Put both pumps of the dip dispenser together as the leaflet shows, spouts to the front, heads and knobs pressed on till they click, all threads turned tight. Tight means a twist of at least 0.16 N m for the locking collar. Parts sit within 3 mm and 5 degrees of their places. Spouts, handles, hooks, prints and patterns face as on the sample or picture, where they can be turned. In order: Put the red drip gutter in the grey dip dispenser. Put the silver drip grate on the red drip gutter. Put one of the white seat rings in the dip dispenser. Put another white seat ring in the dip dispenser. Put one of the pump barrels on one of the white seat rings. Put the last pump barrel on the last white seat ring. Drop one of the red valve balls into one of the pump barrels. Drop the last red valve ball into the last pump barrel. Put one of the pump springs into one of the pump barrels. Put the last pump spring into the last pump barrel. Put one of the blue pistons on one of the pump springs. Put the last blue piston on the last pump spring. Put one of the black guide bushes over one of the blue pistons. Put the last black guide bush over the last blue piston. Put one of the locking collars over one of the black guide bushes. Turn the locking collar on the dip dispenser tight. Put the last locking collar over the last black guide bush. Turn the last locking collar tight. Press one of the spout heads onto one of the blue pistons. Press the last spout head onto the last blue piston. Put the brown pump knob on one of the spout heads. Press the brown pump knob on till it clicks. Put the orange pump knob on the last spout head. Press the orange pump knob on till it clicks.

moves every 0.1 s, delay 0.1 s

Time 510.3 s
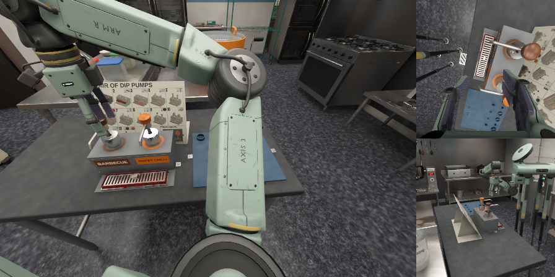C543 R429559329500600500466500594077e513530323

R500500499500500500539
hold
hold
R500500501
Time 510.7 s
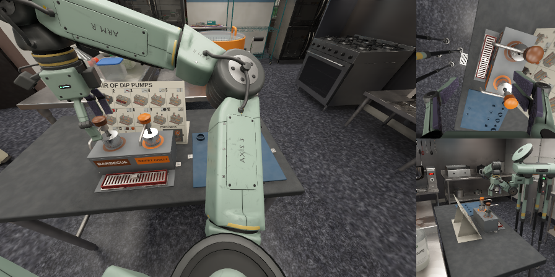C543 R429559329500600500466500594116e513529323

hold
hold
hold
hold
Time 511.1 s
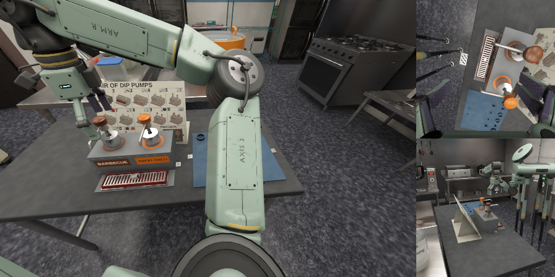C543 R429559329500600500466500594120e513529323

hold
hold
hold
hold
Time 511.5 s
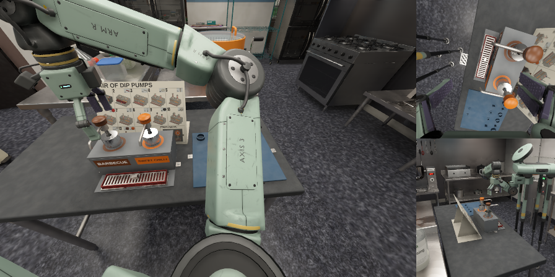C543 R429559329500600500466500594120e513530323

hold
hold
hold
hold
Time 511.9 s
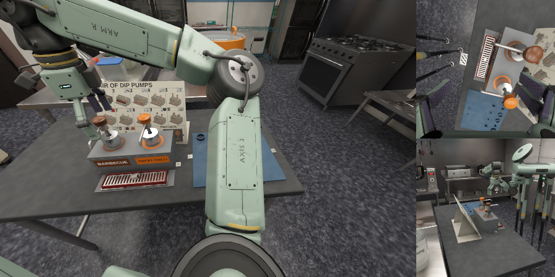C543 R429559329500600500466500594120e513530323

done
